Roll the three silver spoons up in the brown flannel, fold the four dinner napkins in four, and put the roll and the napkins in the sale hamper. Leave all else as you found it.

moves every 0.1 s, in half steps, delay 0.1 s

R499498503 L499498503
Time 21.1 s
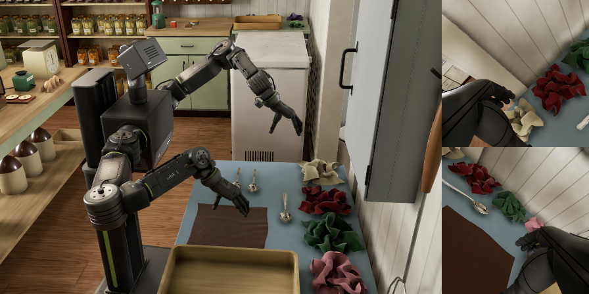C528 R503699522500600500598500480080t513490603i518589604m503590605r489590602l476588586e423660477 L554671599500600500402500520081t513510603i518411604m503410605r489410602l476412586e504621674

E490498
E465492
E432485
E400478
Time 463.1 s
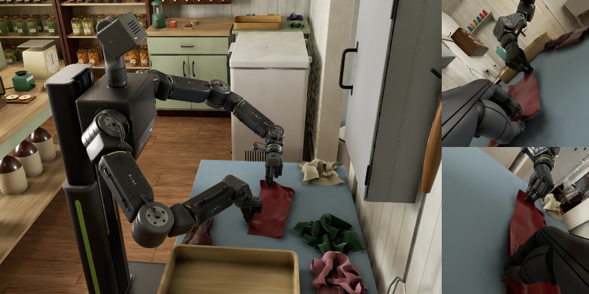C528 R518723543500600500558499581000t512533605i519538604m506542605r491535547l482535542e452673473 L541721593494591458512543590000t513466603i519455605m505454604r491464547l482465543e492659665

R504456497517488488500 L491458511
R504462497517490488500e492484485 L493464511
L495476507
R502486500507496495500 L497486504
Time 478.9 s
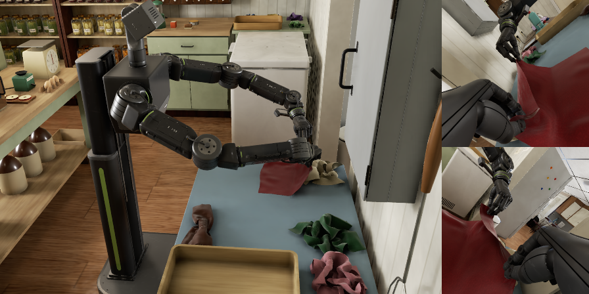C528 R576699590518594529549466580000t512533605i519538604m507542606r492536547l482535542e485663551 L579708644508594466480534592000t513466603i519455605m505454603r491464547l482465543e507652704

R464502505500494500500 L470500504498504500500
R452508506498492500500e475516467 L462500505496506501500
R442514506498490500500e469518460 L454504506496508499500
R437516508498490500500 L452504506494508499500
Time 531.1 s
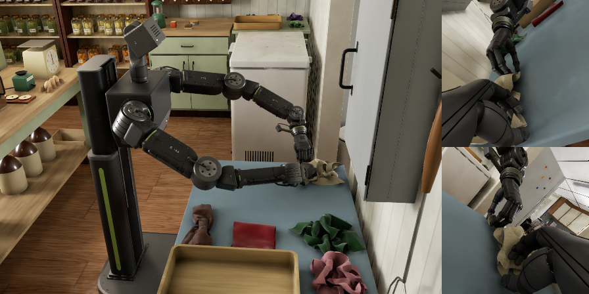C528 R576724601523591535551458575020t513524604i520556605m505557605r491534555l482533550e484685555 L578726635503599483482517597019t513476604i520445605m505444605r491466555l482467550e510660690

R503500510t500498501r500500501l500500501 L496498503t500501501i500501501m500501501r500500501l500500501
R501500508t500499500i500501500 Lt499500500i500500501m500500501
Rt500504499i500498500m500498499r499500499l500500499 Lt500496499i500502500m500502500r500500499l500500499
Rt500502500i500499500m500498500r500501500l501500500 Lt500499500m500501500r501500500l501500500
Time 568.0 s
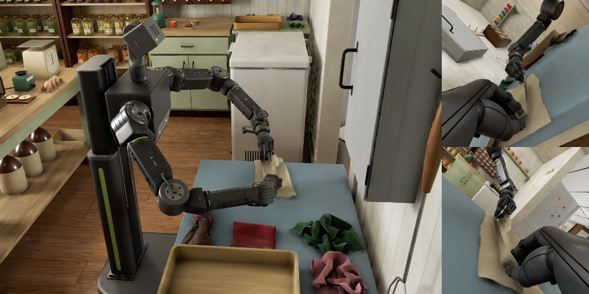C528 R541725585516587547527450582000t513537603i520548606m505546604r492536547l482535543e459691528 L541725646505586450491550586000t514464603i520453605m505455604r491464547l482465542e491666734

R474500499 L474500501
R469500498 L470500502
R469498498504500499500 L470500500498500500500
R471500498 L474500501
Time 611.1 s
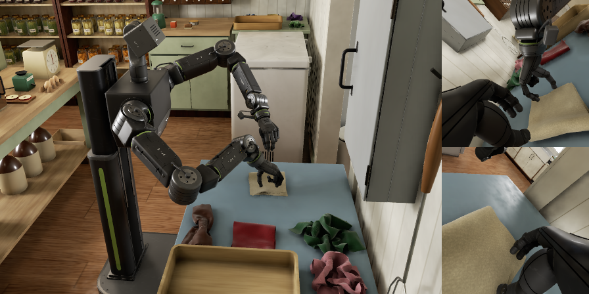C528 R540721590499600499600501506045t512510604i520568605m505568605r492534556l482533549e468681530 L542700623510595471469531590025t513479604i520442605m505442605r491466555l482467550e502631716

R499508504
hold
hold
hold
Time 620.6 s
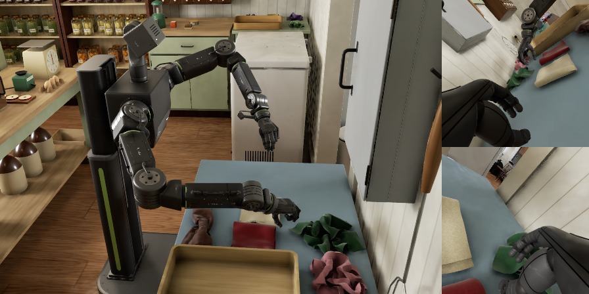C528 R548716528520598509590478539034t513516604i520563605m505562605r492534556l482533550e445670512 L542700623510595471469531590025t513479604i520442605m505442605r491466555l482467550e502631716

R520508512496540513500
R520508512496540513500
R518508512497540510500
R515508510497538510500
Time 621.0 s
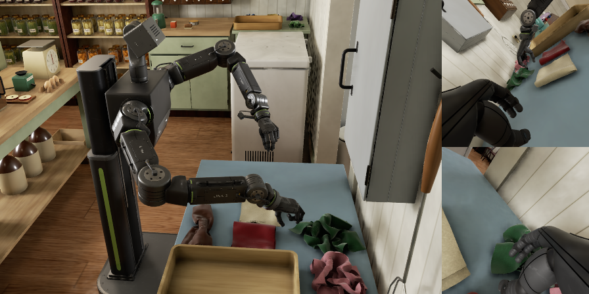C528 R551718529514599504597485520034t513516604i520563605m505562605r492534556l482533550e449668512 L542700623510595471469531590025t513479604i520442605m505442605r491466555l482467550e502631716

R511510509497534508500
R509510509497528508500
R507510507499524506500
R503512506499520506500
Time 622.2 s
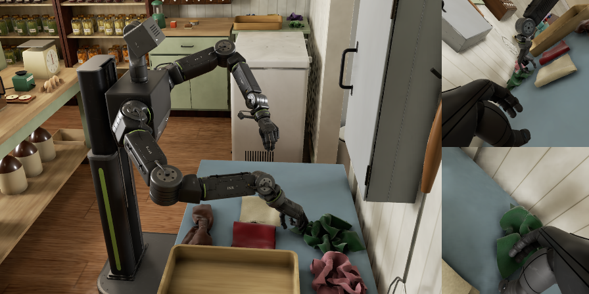C528 R554725531504600499599496486034t513516604i520563605m505562605r492534556l482533550e456671517 L542700623510595471469531590025t513479604i520442605m505442605r491466555l482467550e502631716

hold
hold
hold
hold
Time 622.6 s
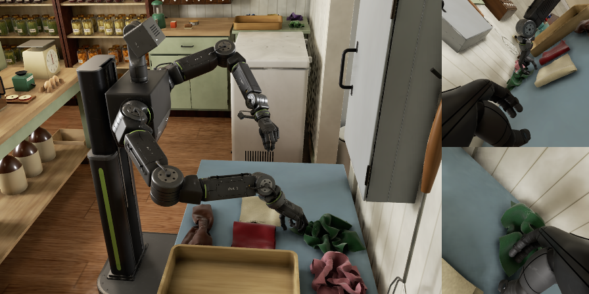C528 R554726531503600500599497484034t513516604i520563605m505562605r492534556l482533550e456672517 L542700623510595471469531590025t513479604i520442605m505442605r491466555l482467550e502631716

R498498502500498500500
R500500500498494500500t500505500i500498500m500498500r500500499l500500499
R500500500498490498500t500502500
R502500500498488498500t500503500
R502498500500488498500t501507499i499496499m500496499r500500498l501500499
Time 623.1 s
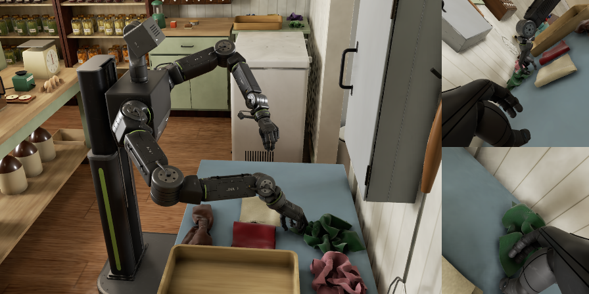C528 R554726531504600499599496487030t513518604i520561605m505561605r492534555l482533550e456672517 L542700623510595471469531590025t513479604i520442605m505442605r491466555l482467550e502631716

R502498500500490498500t500501500i500499500m500499500r500500501l501500500
R502498500500494500500t500505499i500497499m500497499r500500499
R502498500500496502500t500508498i500496499m500496499r500500498l500500498
R502498502501498506500t500509498i499495499
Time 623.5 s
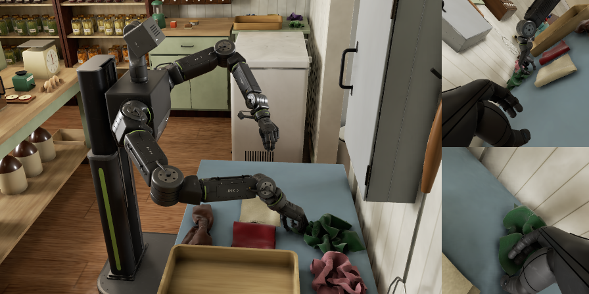C528 R555726531504600499600496492023t513522604i520558605m505558604r492534555l482533549e456672517 L542700623510595471469531590025t513479604i520442605m505442605r491466555l482467550e502631716

R502496502501500510500m500496500r500500498
R502496502502500512500t500504499i500497500m500497500r500500498l501500498
R504496501500500514500r500500498
R504496501500500516500t500502500i500498500m500498500r500500498l501501498
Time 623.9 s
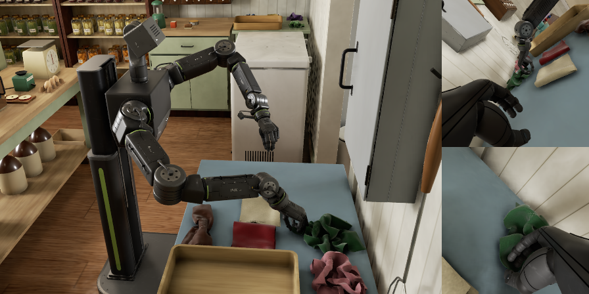C528 R555726531499600500600501492010t513531602i519553604m505553604r492534552l483533547e458672518 L542700623510595471469531590025t513479604i520442605m505442605r491466555l482467550e502631716

R504496501500500518500t500500501r500500498l500500498
R504496501501500520500t500498501r500500498l500500498
R504494501500500518500i500500501m500501500l500500499
R502494502500500516500t500497501i501501501r500501501l500500501
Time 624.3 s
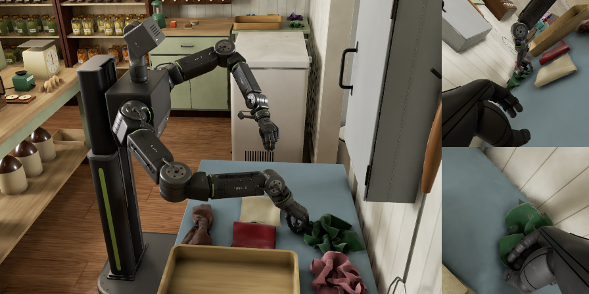C528 R556726531490599500599510492009t513530603i519552604m505552604r492533549l482533544e462671520 L542700623510595471469531590025t513479604i520442605m505442605r491466555l482467550e502631716

R500496502502500514500t500495501i501502501m500502501r500500502
Rt500494501i501503500m500503501r499501504l500499504
Rt500495501i500502500r500500503
Rr500499503
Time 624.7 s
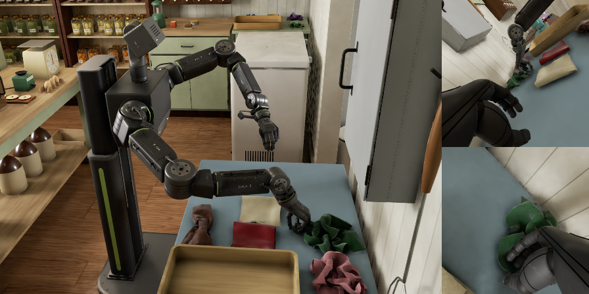C528 R556725531483598501598517493016t513525604i520554605m505554605r492534552l482533547e466670523 L542700623510595471469531590025t513479604i520442605m505442605r491466555l482467550e502631716

Rr500500502l500500502
Rr500500502
hold
Rt500501500m500499500
R500498500499500494500t500504499
R500498500498500488500t500509498i500497500m500496499r500501498l500501499
R498500500497500480500t501511497i499496499m500495498r500500497l501500498
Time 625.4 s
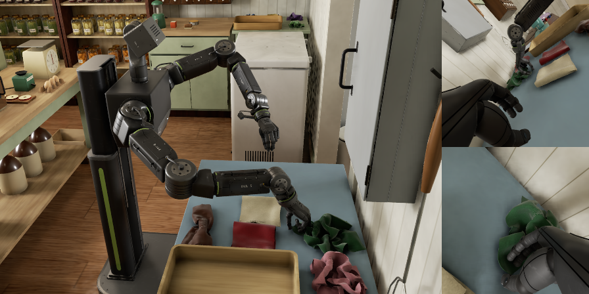C528 R556725531483598501598517493018t513524604i520555605m505555605r492534555l482532550e466670523 L542700623510595471469531590025t513479604i520442605m505442605r491466555l482467550e502631716

R496500501497500476500i499496499
R496500501499500474500t500505499i499497499m500497499r500500498l501500498
R496500501499500476500i500498500r500500498l501500498
R498498502499500478500t500502500r500500498e478504487
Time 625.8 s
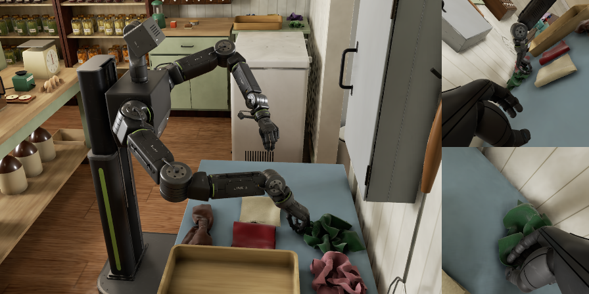C528 R556726531493600500599506492003t514534601i519551604m505550603r492534552l483533547e462671520 L542700623510595471469531590025t513479604i520442605m505442605r491466555l482467550e502631716

R498498502500500482500i500498500m500499500r500500498l500500498
Rt500502500m500498500r500500498l500500498
R496498501499500492500t500500501m500499500r500500498
Rt500498501m500500501r499501498l500501499
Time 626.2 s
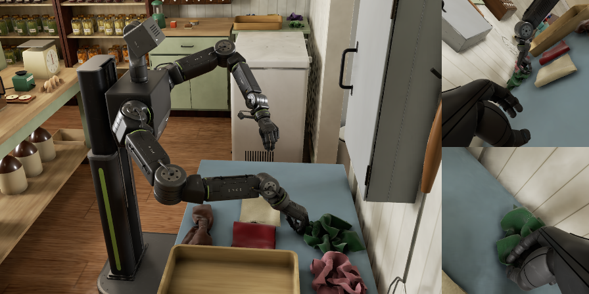C528 R557726531504600499600496492000t514536602i519549604m505548603r492534550l483533545e458672518 L542700623510595471469531590025t513479604i520442605m505442605r491466555l482467550e502631716

Rt500497501i501500500r499501499
R498498502t500497501i501501501m500501501r499502500
Rt499497501r500501502l500500501
Rt499497501i500501501r500500503l500500502
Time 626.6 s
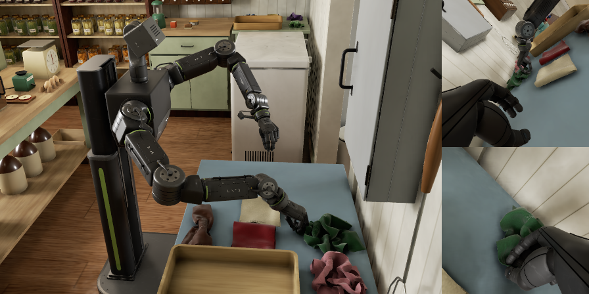C528 R556726531505600499600494492002t513534603i520549604m505549604r491535548l482534544e458672518 L542700623510595471469531590025t513479604i520442605m505442605r491466555l482467550e502631716

Rt500502500i500498500m500499500l500500502
Rt501507498i499496499m500496499r500500501l500500501
Rt501508497r500501498l500501499
Rt501507498i499496499m500496499
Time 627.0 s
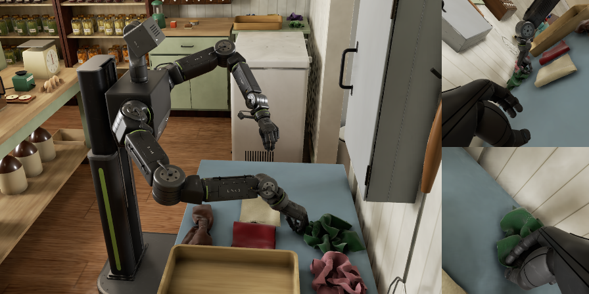C528 R557726531505600499600494492001t513534603i520548605m505548604r492535551l482534546e458672518 L542700623510595471469531590025t513479604i520442605m505442605r491466555l482467550e502631716

Rl501501498
Rr500501498l500501498
Rt500505498i500497499m500497499
Ri500496499
Rr500500499
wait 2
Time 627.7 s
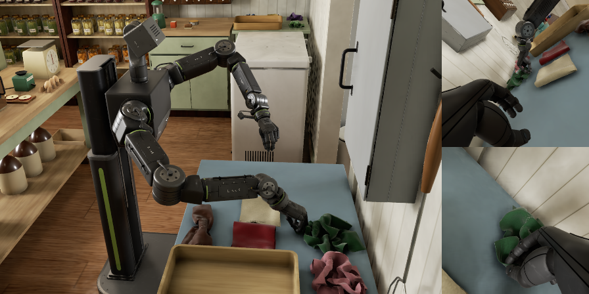C528 R557726531505600499600495492000t514537603i520545605m505545604r492536547l481535543e458672518 L542700623510595471469531590025t513479604i520442605m505442605r491466555l482467550e502631716

R498492500500498498500t500506498
R498482500499498494500
R498470500499496490500
R496460503500496488500
R496452503500496486500
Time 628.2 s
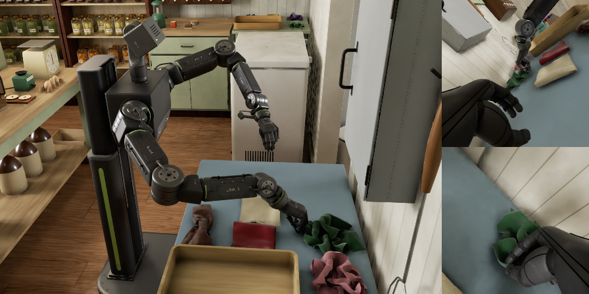C528 R557723531508600499599492494000t514537603i520546605m505545604r492536547l481535543e457671517 L542700623510595471469531590025t513479604i520442605m505442605r491466555l482467550e502631716

R497446504500494484500
R496442503500494484500
R496442503500494484500
R496440503500494484500
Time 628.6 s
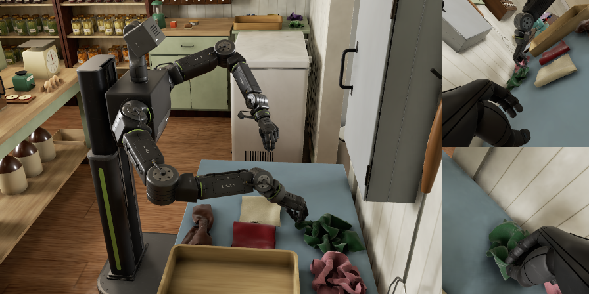C528 R557716531516599499599484496000t514537603i520546605m505545604r492536547l481535543e454670515 L542700623510595471469531590025t513479604i520442605m505442605r491466555l482467550e502631716

R496438503500494484500
R497436504500494484500
R496432503500494484500e484476488
R497430504500494484500
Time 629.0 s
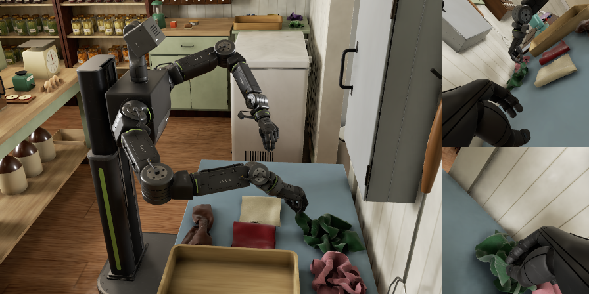C528 R557706531524597500597476499000t514537603i520546605m505545604r492536547l481535543e451667513 L542700623510595471469531590025t513479604i520442605m505442605r491466555l482467550e502631716

R494426503500494484500
R495426505500494486500
R492424503500492486500 Lt500501500
R495424505500492486500 L497498504
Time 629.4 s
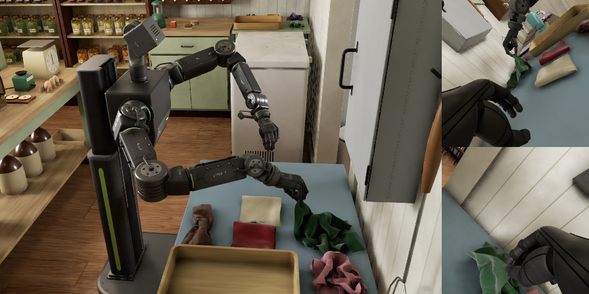C528 R556696531532595501595468502000t514537603i520546605m505545604r492536547l481535543e448664511 L542700623510595471469531590025t513479604i520442605m505442605r491466555l482467550e502631716

R495424505500492486500 L497498506i500499500m500499500
R495424505502494486500m499497499 L495498511
R493424505502492486500 L496496515498500498500t500501500i500499500
R493426507500492488500 L495496521496500499500
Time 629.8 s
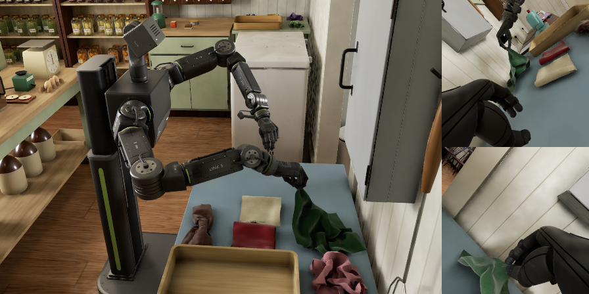C528 R556684532539592502592461506000t513538603i520545605m505544604r492536547l481535543e446661510 L542700624510595471469531590027t512480604i520441605m505441605r491466555l482467550e502631717

R493424507500492488500 L493496527i500499500m500499500
R493424511501492490500 L490496532496500499500
R494422515501492490500 L491496536496500499500t500501500
R492422517501492490500 L489494540494500499500
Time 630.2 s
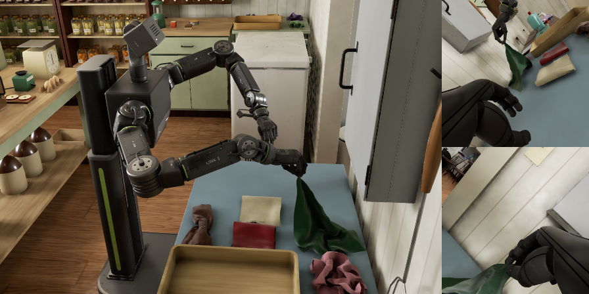C528 R556673533544589504589455509000t513538603i520545605m504544604r492536547l481535543e444658509 L541700628511594469470533589028t512481604i520440605m505440605r491466555l482467550e500633721

R492422519501492490500 L489494542494500499500
R491422521503492490500 L488494546494500497500
R491424523503492490500 L488494548492500497500t500501500i500499500m500499500
R491428525501490490500 L486494548492500497500
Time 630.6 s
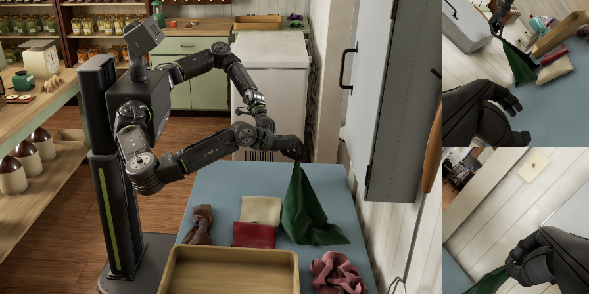C528 R555661536549587507586451513000t513538603i520545605m504544604r492536547l481535543e444656509 L540699634512593466470536588029t512482604i520440605m505440605r491466555l482467550e496637728

R491434527501490492500 L486494550492500499500
R492440529501490492500e512480502 L486494550492500497500
R492446531501490494500e513486504 L486494550492500497500i500499500
R493452535501490496500e515484504 L486494550492502497500
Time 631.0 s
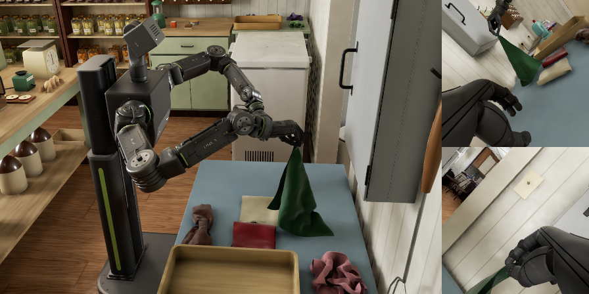C528 R554651540552585510583447517000t513538603i520545605m504544604r492536547l481535543e446654509 L538698641513591462470541586031t512482604i520439605m505439605r491466555l482467550e491642737

R494458535501490496500 L486494546
R496470529 L491496536494500499500
hold
hold
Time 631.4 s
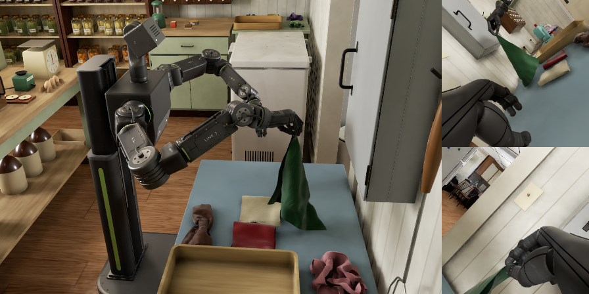C528 R553645545553584513581445520000t513538603i520545605m504544604r492536547l481535543e447652509 L537697648514590458471544585031t512482604i520438605m505439605r491466555l482467550e484648744

R498496502500498500500 L498498502500500500500
R498498500
L498498500
hold
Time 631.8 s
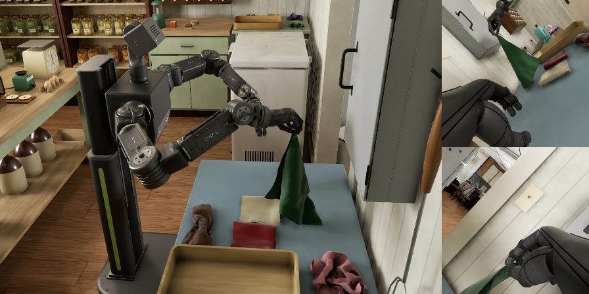C528 R553645545553584514581445521000t513538603i520545605m504544604r492536547l481535543e448652510 L537697648514590458471544585031t512482604i520438605m505439605r491466555l482467550e483649745

hold
R498488518500496498500 L494498513498500498500t500501500m500499500
R496478535502492498500 L491496525496500499500
R497470555502488498500 L489496536494500497500
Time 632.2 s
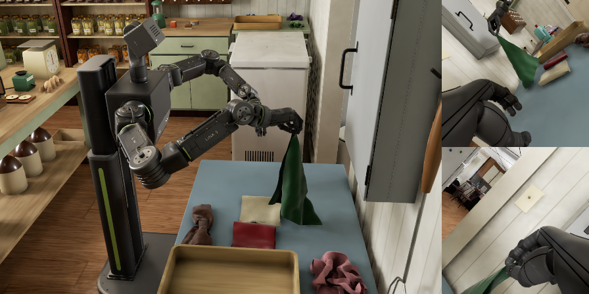C528 R554644546553583514581445522000t513538603i520545605m504544604r492536547l481535543e448652510 L537697649514589458471545585032t512483604i520438605m505438605r491466555l482467550e483649745

R496468565502488498500 L487494538492500497500t501501500i500499500m500499500
R497470571502486498500 L487496536492500497500
R497474571501486496500 L488496532492500497500
R497480571499486496500 L488498528t500501500
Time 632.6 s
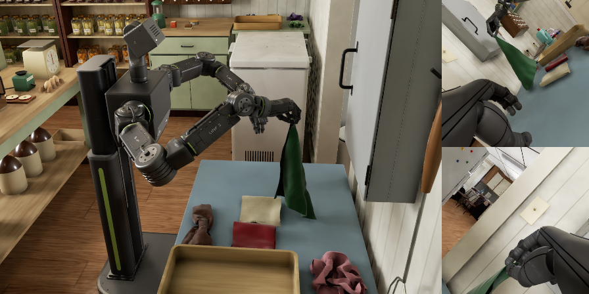C528 R553640555553583518579444526000t513538603i520545605m504544604r492536547l481535543e452651511 L535697654516588454472548583034t513483604i520437605m505437605r491466555l482467550e478652749

R495486571500486498500 L487498526494500497500
R493492573500486498500 L487498524492500497500
R490496574500486500500i499497499 L487498524
R486500578500486500500 L487498524492500499500
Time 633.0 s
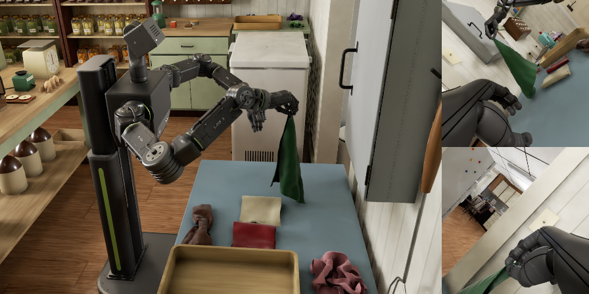C528 R553638566553582522576443532000t513538603i520545605m504544604r492536547l481535543e456651513 L533696658517585451473552581034t513484604i520437605m505437605r491466555l482467550e473655752

R482504579500486500500 L487496524492500497500
R478506581500486500500 L487496524492500497500
R476508582500486500500 L485498522492500497500t500501500i500499500m500499500
R474510582500486502500e526498515 L485498522492500497500
